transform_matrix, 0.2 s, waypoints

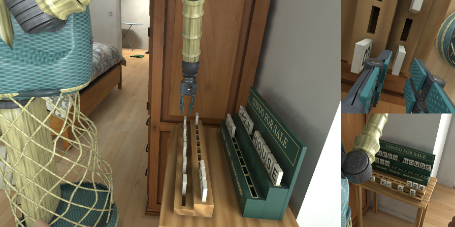R 648 -7 121, 0 0 -100, -98 18 0, 30. Base. Camera 406 -1099 581, 13 91 -40, 99 -12 6
matrix: -0.184 -0.983 -0.004 0.648 -0.983 0.184 0.000 -0.007 0.001 0.004 -1.000 0.121; gripper: 0.030
base: 0.000 0.000 0.000

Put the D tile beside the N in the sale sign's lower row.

matrix: -0.183 -0.983 -0.004 0.648 -0.983 0.183 0.000 -0.007 0.000 0.004 -1.000 0.091; gripper: 0.022
